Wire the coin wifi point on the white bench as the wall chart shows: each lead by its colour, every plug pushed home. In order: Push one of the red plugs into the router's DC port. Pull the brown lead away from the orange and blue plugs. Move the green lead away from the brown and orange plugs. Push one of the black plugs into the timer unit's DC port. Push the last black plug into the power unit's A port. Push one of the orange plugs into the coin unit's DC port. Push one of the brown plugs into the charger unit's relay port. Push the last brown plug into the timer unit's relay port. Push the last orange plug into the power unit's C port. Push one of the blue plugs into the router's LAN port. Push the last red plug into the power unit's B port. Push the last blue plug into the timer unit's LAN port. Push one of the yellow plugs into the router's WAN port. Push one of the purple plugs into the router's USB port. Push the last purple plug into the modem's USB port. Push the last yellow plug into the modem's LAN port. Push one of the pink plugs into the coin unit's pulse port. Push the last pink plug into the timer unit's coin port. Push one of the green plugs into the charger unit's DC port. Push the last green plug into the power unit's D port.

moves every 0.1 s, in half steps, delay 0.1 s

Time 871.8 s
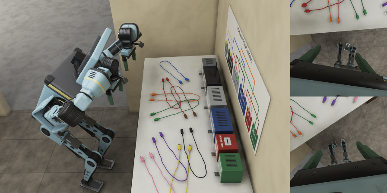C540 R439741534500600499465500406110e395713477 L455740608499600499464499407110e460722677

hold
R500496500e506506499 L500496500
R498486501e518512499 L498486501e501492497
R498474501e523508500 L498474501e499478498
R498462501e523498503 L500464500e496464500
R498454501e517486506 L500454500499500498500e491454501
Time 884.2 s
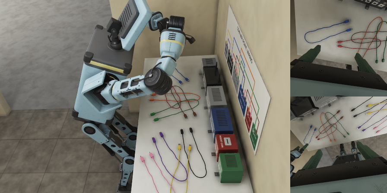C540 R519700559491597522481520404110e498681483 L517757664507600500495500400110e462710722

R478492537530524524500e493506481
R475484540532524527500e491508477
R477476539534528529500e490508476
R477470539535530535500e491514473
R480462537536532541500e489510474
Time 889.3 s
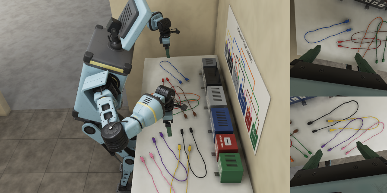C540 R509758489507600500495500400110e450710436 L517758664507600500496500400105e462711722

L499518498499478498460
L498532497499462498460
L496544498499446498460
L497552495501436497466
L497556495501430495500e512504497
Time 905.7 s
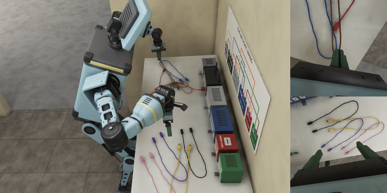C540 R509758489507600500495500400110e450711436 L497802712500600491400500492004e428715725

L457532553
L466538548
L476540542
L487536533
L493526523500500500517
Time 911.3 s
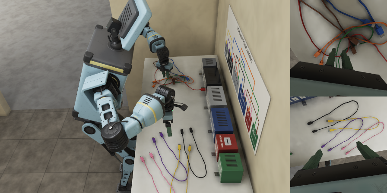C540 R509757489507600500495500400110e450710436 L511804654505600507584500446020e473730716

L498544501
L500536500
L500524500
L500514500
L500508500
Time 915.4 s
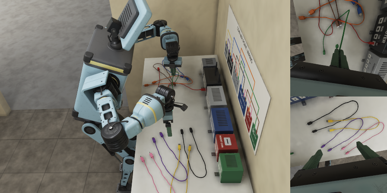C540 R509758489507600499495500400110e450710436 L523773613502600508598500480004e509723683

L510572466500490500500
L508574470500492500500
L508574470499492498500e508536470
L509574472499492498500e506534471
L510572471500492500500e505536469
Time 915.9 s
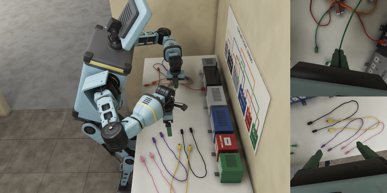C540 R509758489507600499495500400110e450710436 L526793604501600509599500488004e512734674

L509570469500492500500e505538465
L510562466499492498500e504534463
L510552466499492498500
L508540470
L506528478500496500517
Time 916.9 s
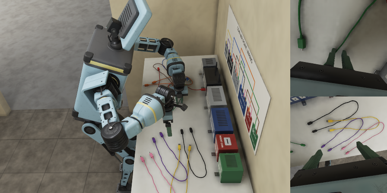C540 R509757489507600499495500400110e450710436 L529812593501600509600500497034e513744663

L500474500503500501500
L501452502506500499500e505490497
L501434502509500499500e503498493
L499426503510500501500e501504490
L499430503510500501500e501504486
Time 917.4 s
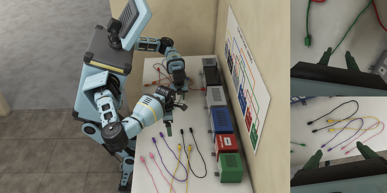C540 R509758489507600500495500400110e450711436 L529801593501599513600499497045e514743661

L499448503507500500500e502504487
L500468500504500500500e501504490
L500482500e500504493
L500490500
hold
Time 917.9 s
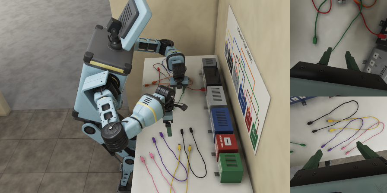C540 R509757489507600500495500400110e450710436 L529790593501598518600500497045e514743659

hold
R506508506500492500460 L500494512500508500500
R514516515501482497460 L498486527500518500500
R526530529501466495460 L493476551498532501500e497460558
R537544543502450492460 L489466572498546501500e489446583
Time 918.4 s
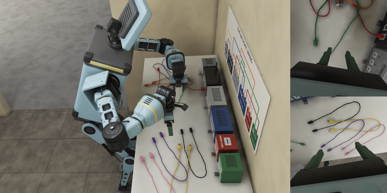C540 R512761492509600501509500400080e453711436 L528787599503598517599500483045e513739666

R546556554504438491460 L487456592496560500500e471452603
R550562561506430490462 L484450603495568503500e453460616
R552564564506426490500e559510525 L485448607497570502500e440460617
R552564564508426490500e560512527 L485448607497570502500e427460611
R552564564511426491500e560520530 L485448607498570504500e415460604
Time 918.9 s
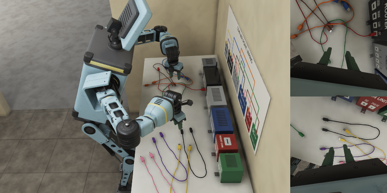C540 R524776506514598511562500421028e469713443 L525775623510599510575499434045e500728696

R551566565511426491500e560526534 L482450606499570505500
R549566566512426493500e565530543 L482448606500570504500
R547564563513426495500e563534547 L482450606500570504500
R543556556512434497500 L484454598500564504500
R536548548511444498500 L486460583500554504500
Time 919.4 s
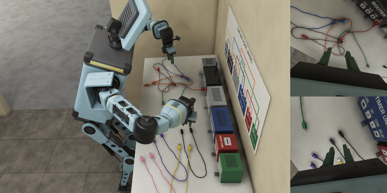C540 R538794525504595530599501484028e486722454 L519761654509600500516499401045e473719718

R526536536508458498500 L491472559502540503500
R516522523506474499500 L494484536502524503500
R509510511503486501500 L496492516501512502500
R505506504500494500500
hold
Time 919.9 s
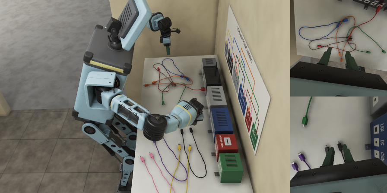C540 R542800531497594534600501507028e491727461 L518756663507600499494499400045e464717721

hold
R500500500502500499500
hold
hold
R501510497500498500500
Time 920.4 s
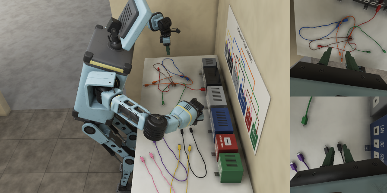C540 R542800531498594534600500507028e491727460 L518756663507600499494499400045e464717721

R501524495500496500500
R501538495498494501500
R500544496e505516509
R499536498e504512507
R500524500e502508503 L500500500
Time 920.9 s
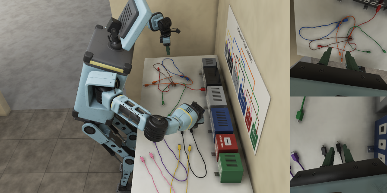C540 R542809530496594533599500510028e492731462 L518756663506600499494499400045e465717721

R500514500
R500508500
hold
hold
R500500500502500499472
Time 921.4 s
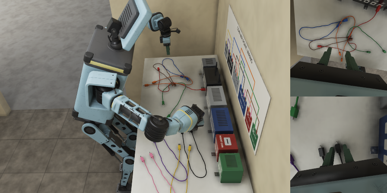C540 R543811530496594533599500510028e492731463 L518756663507600499494499400045e465717721

hold
hold
hold
hold
hold
R500486500500502500500
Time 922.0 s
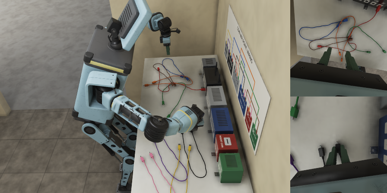C540 R543811530497594534599500510014e492732462 L518756663507600499494499400045e465717721

R500472500498508501500
R505454501498520501500
R509446504500536500500
R515452505500554500500
R519468505499568498500e496474493
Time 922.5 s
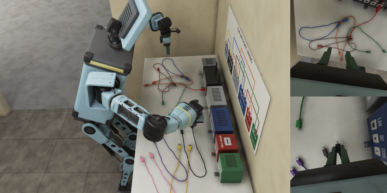C540 R544800530505594533599500484014e490726459 L518756663507600499494499400045e465717721

R522480506497574499500e502476499
R522488506499576498500e504488502
R519496505500576500500e510494508
R521494504500576500500
R523498503499576498500
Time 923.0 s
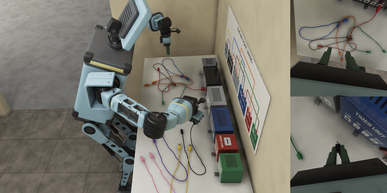C540 R550796531525594522565500424014e492723461 L518756663507600499494499400045e465717721

R524502505499576498500
R524506502500574500500
R526510501500570500500e527510537
R531520500499558498500e527510537
R532528499499542498500
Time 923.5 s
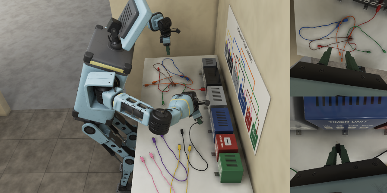C540 R557799532533594503507500400014e499725469 L518756663507600499494499400045e465717721

R531528498500524500500
R528516497500512500500
R520510498 L500500500
R509504499
R503500501
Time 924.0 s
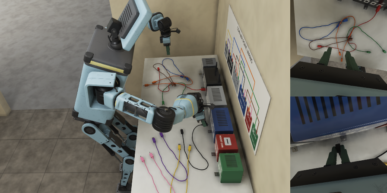C540 R563803532533594498495500400014e501728474 L518756663507600499494499400045e465717721

hold
hold
R507500496501502502500
R513500495
R514500496499500503500
R513500499
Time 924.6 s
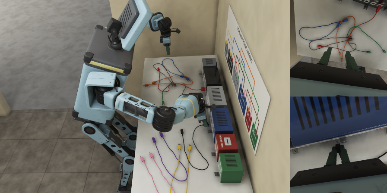C540 R565803531532595498494500400014e502729475 L518756663507600499494499400045e465717721

R518500499500500500500
R521500499
R523500500
R525500499
hold
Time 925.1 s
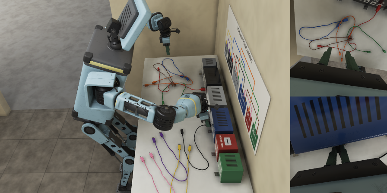C540 R569803530530595498494500400014e503729477 L517756663507600499494499400045e465717721

hold
R505500501
R498500501
R497500502
hold
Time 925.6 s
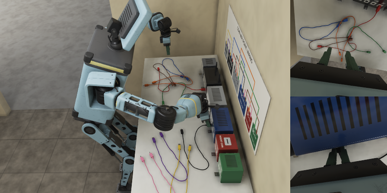C540 R569803530532595498494500400014e503729476 L518756663507600499494499400045e465717721

hold
R498498501500500500514
hold
hold
hold
hold
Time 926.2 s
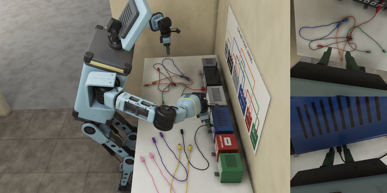C540 R568803531532595498494500400028e503729476 L518756663507600499494499400045e465717721

R496490500
R487478501500498500500e497480490
R475460501500490500500
R461452500501480502500
R449462500501460502500
R443476499500442500500
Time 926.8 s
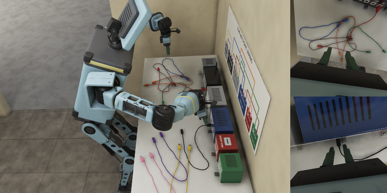C540 R562795531532595502505500400028e499723469 L518756663507600499494499400045e465717721

R443490499500432500500
R445500498501428502500e464490456
R445506498501428502500e465494460
R445506498503428501500e468496466
R445510498503428501500
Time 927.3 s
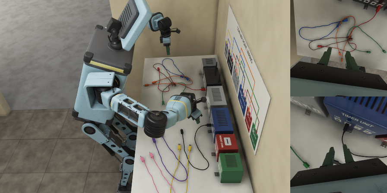C540 R545793530524594523569500428028e489721457 L518756663507600499494499400045e465717721

R445514498501426502500
R445516498501426502500
R449518496503428501500
R453520495503436501500e489506493
R463518496501446502500e496502498
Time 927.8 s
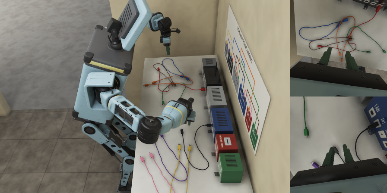C540 R531798529505594534599500485028e484723453 L518756663507600499494499400045e465717721

R475514496500460500500
R483512499500474500500
R490506499500486500500
R495504499500494500500
hold
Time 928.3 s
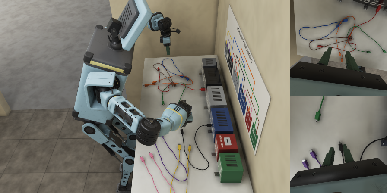C540 R527800529498594534600500507028e483724453 L518756663507600499494499400045e465717721

hold
hold
R505512497
R509524495500502500500
R507538496
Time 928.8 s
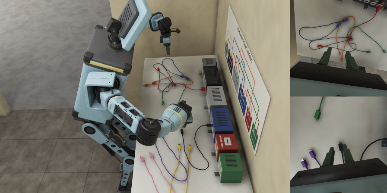C540 R527803528498594534600500507028e484726453 L518756663507600499494499400045e465717721

R505544497
R503540498
R502528499
R501514502
R500506500
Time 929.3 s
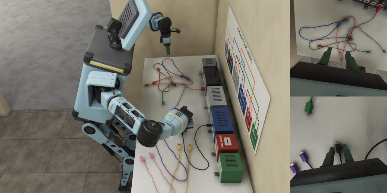C540 R528811528498594534600500506028e485730455 L518756663507600499494499400045e465717721

R500502500
hold
R500500500500502500472
hold
R500500500500500500500
hold
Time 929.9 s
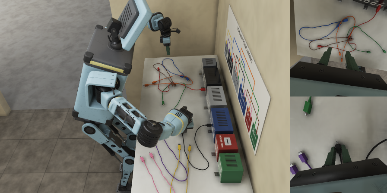C540 R528812528498594534600500506014e485730455 L518756663507600499494499400045e465717721

hold
hold
R500486500500502500500
R502470499500506500500e500478496
R506450499500514500500
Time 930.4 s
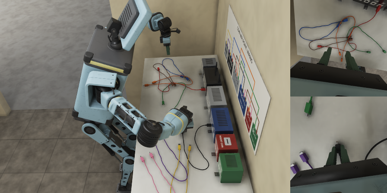C540 R528809528499594534600500504014e484728454 L518756663507600499494499400045e465717721

R511434496500520500500
R528422488500532500500
R545420482498544501500
R558426489498560501500
R563438504497570499500e521466516
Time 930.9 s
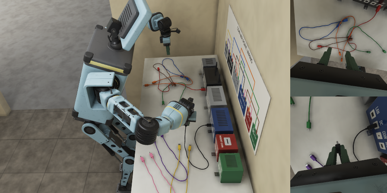C540 R539787525512594531592500462014e483720451 L518756663507600499494499400045e465717721

R552462537499572498500e538472533
R537484566499570498500e552494548
R525502592499564498500e565520566
R518516608500560500500
R520520616499554498500
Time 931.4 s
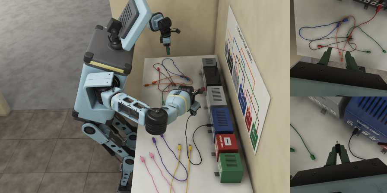C540 R547786544526594520559500419014e497720466 L518756663506600499494499400045e465718721

R523522617499548498500
R523524617500542500500
R524526614502538499500e546520624
R525526613501534497500e535518628
R529526611499532498500e522522631
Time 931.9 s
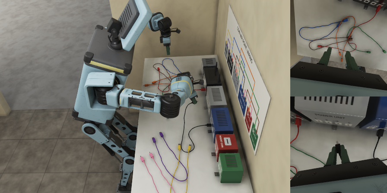C540 R554792575532594508525500403014e512725499 L518756663507600499494499400045e465717721

R528528598500530500500e511526619
R527528577502528499500e502524601
R530534547502524499500
R537538522500522500500
R537534504500516500500
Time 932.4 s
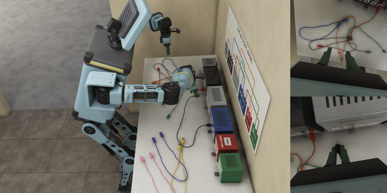C540 R562801593532595500500500400014e512733525 L518756663507600499494499400045e465717721

R531524498501510497500
R521512497501506497500
R512504500500502500500
R506500499
hold
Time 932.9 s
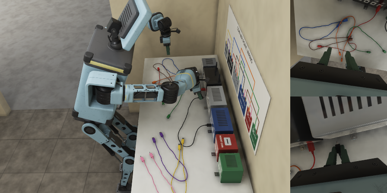C540 R567804593533595498495500400014e511735529 L518756663507600499494499400045e465717721

hold
hold
R506500499
R512502497501502502500
R515502498
R515500498
